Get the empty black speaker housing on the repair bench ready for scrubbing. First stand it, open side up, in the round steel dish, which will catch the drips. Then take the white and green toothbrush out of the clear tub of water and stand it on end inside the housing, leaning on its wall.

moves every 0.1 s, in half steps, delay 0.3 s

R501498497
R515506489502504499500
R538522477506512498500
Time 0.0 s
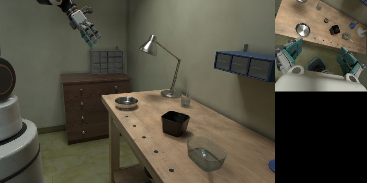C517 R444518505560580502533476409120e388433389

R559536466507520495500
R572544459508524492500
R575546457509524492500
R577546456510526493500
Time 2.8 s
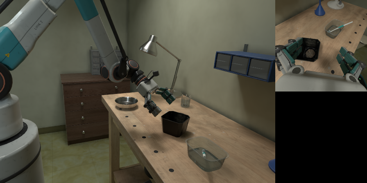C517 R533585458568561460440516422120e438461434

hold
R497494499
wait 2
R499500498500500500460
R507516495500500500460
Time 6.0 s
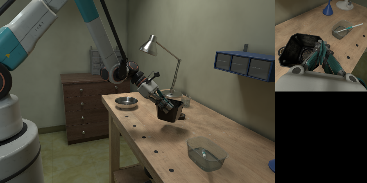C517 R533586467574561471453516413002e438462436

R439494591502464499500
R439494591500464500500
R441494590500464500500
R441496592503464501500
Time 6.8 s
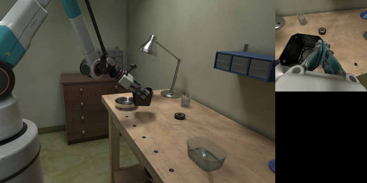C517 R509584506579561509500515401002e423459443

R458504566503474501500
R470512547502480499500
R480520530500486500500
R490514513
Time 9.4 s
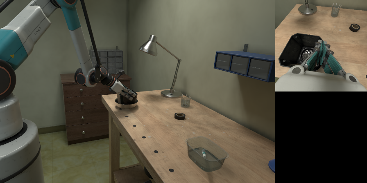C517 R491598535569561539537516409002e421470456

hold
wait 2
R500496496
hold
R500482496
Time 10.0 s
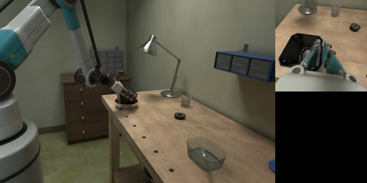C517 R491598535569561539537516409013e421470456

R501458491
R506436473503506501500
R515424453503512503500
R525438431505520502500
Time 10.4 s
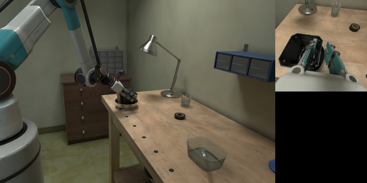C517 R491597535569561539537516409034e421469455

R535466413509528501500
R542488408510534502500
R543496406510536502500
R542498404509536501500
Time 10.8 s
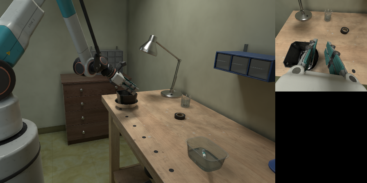C517 R494583525571561534529519406034e418458444

R539500403509536501500
R541500402509536501500
R541500402511536500500
R539500403511536500500
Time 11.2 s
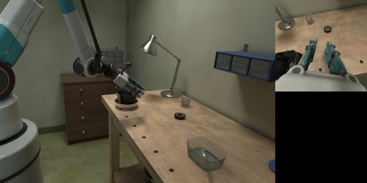C517 R503582505577560519504526404034e421455439

R539500403509536501500
R539500403508536499500
R541500402510536498500
R539500403510536498500
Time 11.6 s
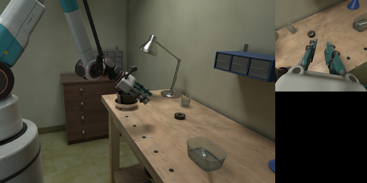C517 R512582484580560503478534409034e425454434

R539500403509536496500
R539500403509536496500
R540500405509536496500
R539500403507536495500
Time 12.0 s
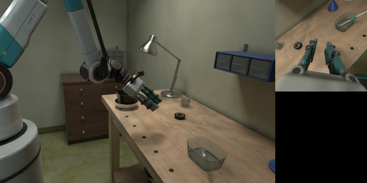C517 R521583463579560487456541420034e431454429

R539500403507536495500
R537498404508536494500
R537498404508534494500
R536500406508534494500
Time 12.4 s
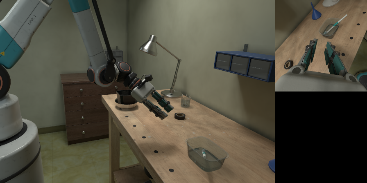C517 R530583442575559470438548438034e437455424

R536504411508536492500
R533508419508536492500
R530510427506534493500
R525514442505530491500
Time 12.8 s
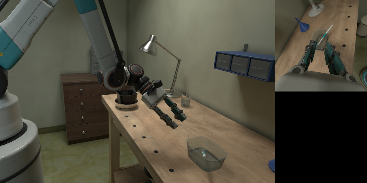C517 R538584420567559455426554459034e444456418

R517516458503526492500
R510518472502524495500
R507516482503518497500
R505510491503512497500
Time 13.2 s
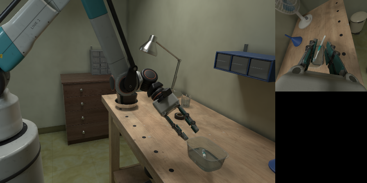C517 R546586405558558442422560482034e452461414

R498504496
R497498499
hold
hold
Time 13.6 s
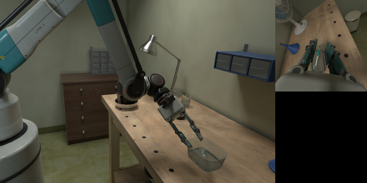C517 R548590400551557436422562494034e457466415

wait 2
R496496500
hold
R496496500
hold
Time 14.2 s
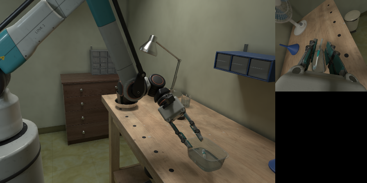C517 R548590400551557436422563494034e457466415

hold
R511510485498502501500
R522524471
R526528465498502501500
R521524467
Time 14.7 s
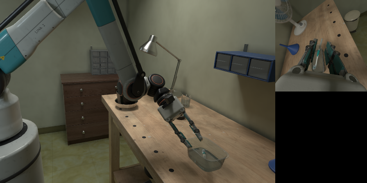C517 R548591400551557436422562494034e457466415

R515518474
R511512480
hold
R498498496
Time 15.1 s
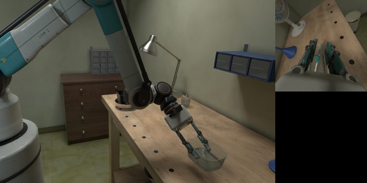C517 R554597393549557434422562494034e463472413

R497496499
hold
R497498499500500500466
hold
hold
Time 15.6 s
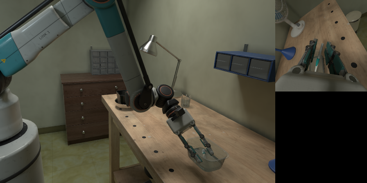C517 R555599391550557434422562494034e465473412

hold
hold
hold
R499492498
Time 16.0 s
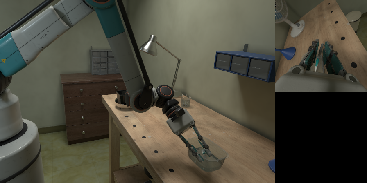C517 R555599391549557434422562494010e465473412

R508474494497492503500
R518452490495484504500
R527430486494476507500
R536412487492468508500
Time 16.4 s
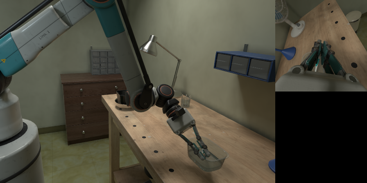C517 R556598391550557434421562494008e465473412

R537408491492466506500
R532412504490464507500
R521422528490464507500
R509436551489466505500
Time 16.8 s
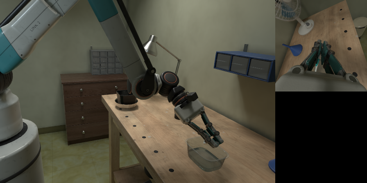C517 R563582388558557442421556475008e457463405

R491456576489468505500
R477476594491472504500
R471484601493474503500
R469486600493476503500
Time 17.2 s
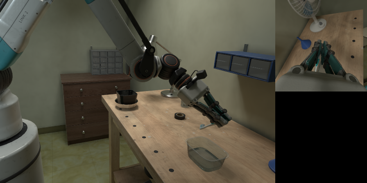C517 R567568394567557453426549454008e446453401

R468486598493476503500
R469486600493476503500
R469486600493476505500
R468488598493476503500
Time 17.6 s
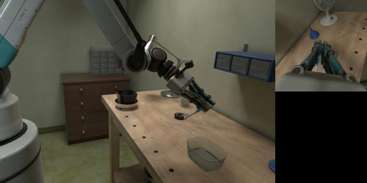C517 R561564419575556464437542435008e440450407

R468488598493476503500
R466488599493476503500
R463488598492478501500
R463488598492478501500
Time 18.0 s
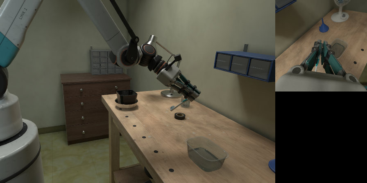C517 R554561442579556475449536422008e434449413

R464488600492478501500
R463488598494478501500
R463490596494478501500
R461490597494476501500
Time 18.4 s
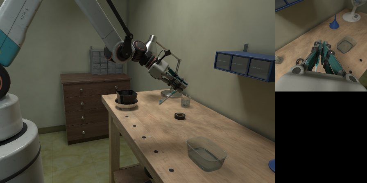C517 R547559464581557485463530412008e430448418

R459490598494478501500
R458490596492478501500
R458490596492478501500
R458490596494480501500
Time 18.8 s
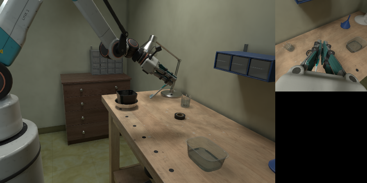C517 R540558484582556494476525406008e426449424

R458490596493480499500
R457490594493478499500
R455492593496478500500
R455492593496480500500
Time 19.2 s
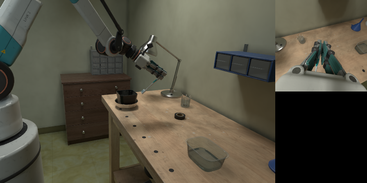C517 R530556508582557504493518402008e423451430

R455490593493480499500
R452492592493478499500
R453500589493478499500
R457506583492476497500
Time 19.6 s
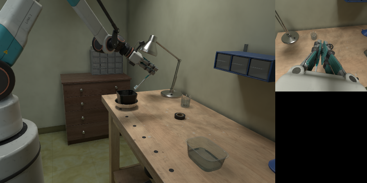C517 R520555530581557514508513401008e420453437

R466518569492476497500
R475528550493478499500
R485532532495480498500
R493528518497484497500
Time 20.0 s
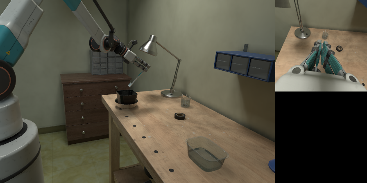C517 R511556550579557524525506403008e417457444

R496514506497490499500
hold
hold
hold
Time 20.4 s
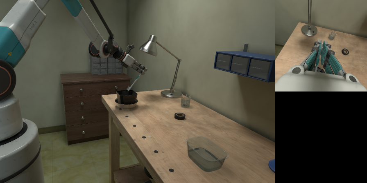C517 R508563557576556532538501407008e418462449

R501498497
hold
R501498497
R503498497
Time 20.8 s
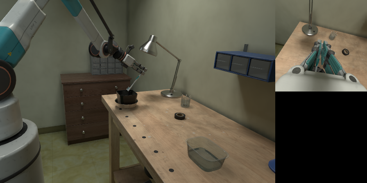C517 R507563557576557532539501408008e418462449

hold
hold
hold
R494516496502502499500
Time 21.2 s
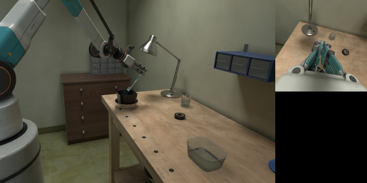C517 R508563557576557532539501408008e418462449

R491538493504502498500
R489550494503502497500
R489552494503502497500
R486548493
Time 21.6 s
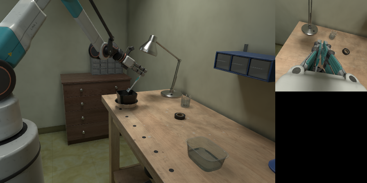C517 R507566556576556532538502407008e418462450

R486542493502500499500
R489536494
R491528495
R493520494
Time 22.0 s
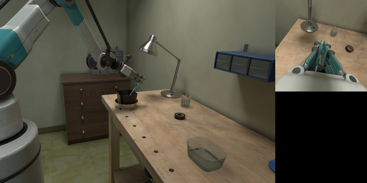C517 R505578555578553533537503407008e420468455

R496514495
R498506496
hold
hold
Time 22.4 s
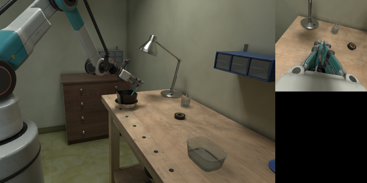C517 R503584555578553533537503407008e420472458

R499498498
hold
hold
hold
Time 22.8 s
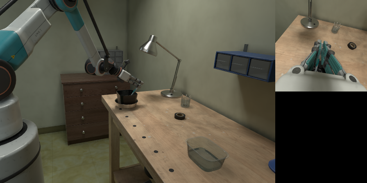C517 R503585555578553533537503407008e420472459

R499496498500500500500
hold
hold
hold
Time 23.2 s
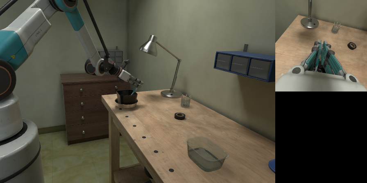C517 R502585555578553533537503407008e420472459

R501498497500500500526
hold
hold
hold
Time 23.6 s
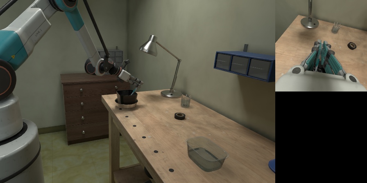C517 R502584555578553533537502407008e420472459

hold
hold
R496494495
R485488491
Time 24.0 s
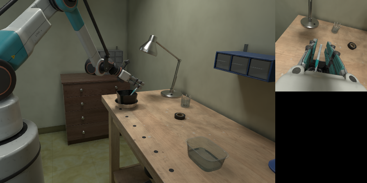C517 R503585555578553533537502407034e420472459

R474480485
R461468480
R452460479
R456458479
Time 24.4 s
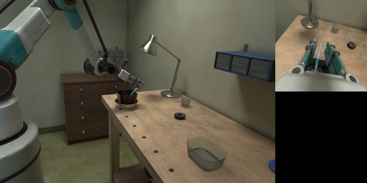C517 R500583554578553533537502407034e419471458

R467458484
R476460489
R483468492
R493480494
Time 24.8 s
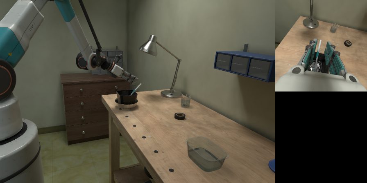C517 R491575550578553533537502407034e414464453

hold
hold
R501498497502500499500
hold
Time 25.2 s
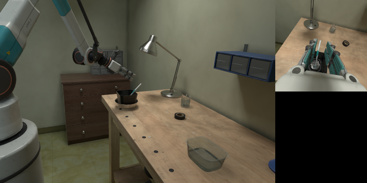C517 R488570548578554533537502407034e411459449

hold
hold
hold
hold
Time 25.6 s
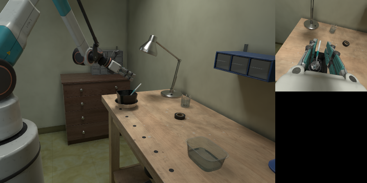C517 R488570548578553533537503407034e411459449

hold
hold
hold
hold
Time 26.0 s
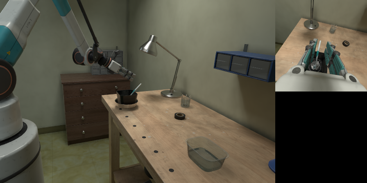C517 R488570548578553533537503407034e411459449

hold
hold
hold
hold
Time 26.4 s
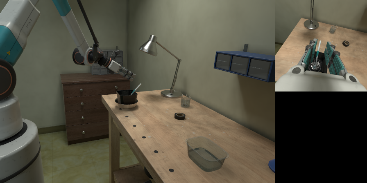C517 R488570548578553533537503407034e411459449

hold
hold
hold
hold
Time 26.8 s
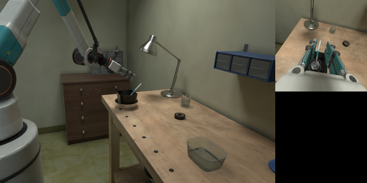C517 R488570548578553533537503407034e411459449

done
